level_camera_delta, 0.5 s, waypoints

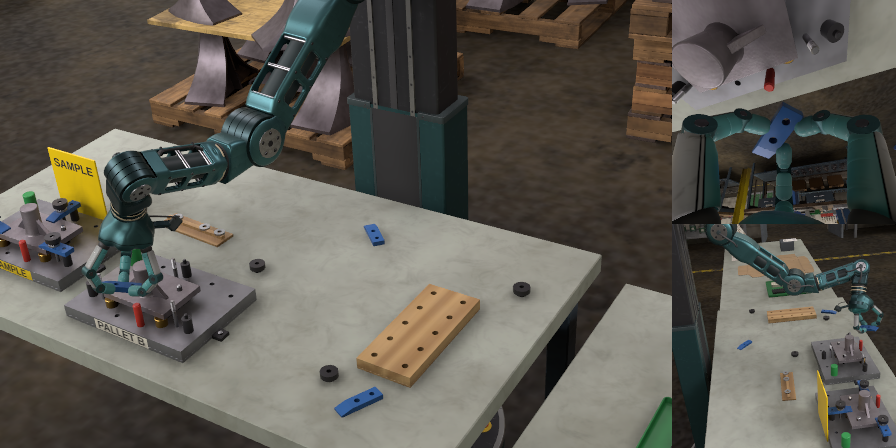R -443 961 1397, -22 95 -22, 15 -19 -97, 30, tips 0 -26 136, 19 11 135, -19 11 135. Base. Camera 1080, -4 52 85, 100 8 0

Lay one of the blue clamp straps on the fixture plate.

R528473619531443501485t500507497i499494498m501494498
